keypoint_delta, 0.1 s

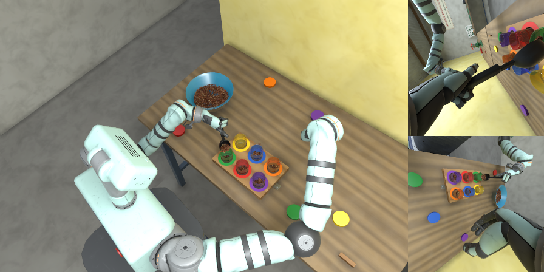R 247 964 577, 60 77 24, -74 41 52, 26, tips 13 20 104, 17 59 105, 4 59 105. L -42 1082 769, 79 45 41, -55 24 80, 0, tips 55 -80 66, 19 -34 51, 4 -35 46. Base. Camera 1292, -11 83 54, 99 13 0

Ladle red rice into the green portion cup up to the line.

R500500500497502502504498497t500500500m500500500 L508500470496486518496492517t499500501i501498497m500496498 B500500500
